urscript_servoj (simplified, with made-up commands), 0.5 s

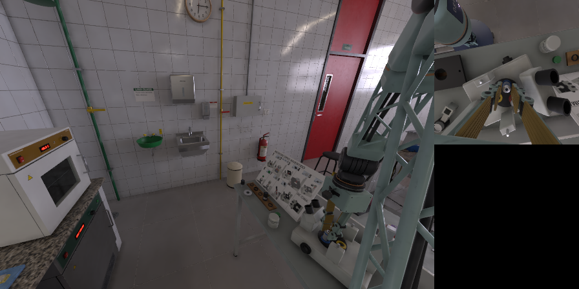R joints 54 19 133 0 28 55, 333 -419 141, 0 -1 -100, 95 -32 0, 29. Torso joints 65. Base. Camera 68 180 713, 88 -30 -37, -32 -95 0
servoj([0.9425, 0.3313, 2.3195, -0.0073, 0.4870, 0.9593])
rq_move(213)
set_torso([0.065])
set_base([0.000, 0.000, 0.0000])

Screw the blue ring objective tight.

servoj([0.9429, 0.3324, 2.3170, -0.0044, 0.4906, 0.1424])
rq_move(212)
